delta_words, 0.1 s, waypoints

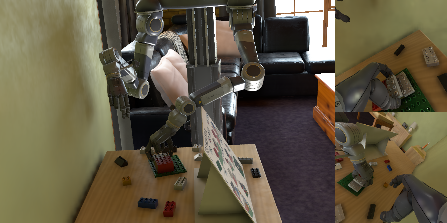R -220 543 1632, 0 100 0, 28 0 -96, 77, tips 15 1 124, 24 92 125, 6 93 125, -10 41 66, -21 39 60. L -85 734 1595, -1 100 1, 97 0 24, 63, tips 14 -6 124, 23 -83 125, 6 -83 124, -10 -43 56, -22 -42 51. Base. Camera 777, -2 32 95, 100 8 0

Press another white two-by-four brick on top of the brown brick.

R right 1 up 1 away 1 tipaway 0t500500500i500500500m500500500r500500499l500500500 L right 1 up 3 tipaway 0 open 11t500506500i500492500m500492501r500501502l501500500 B500500500
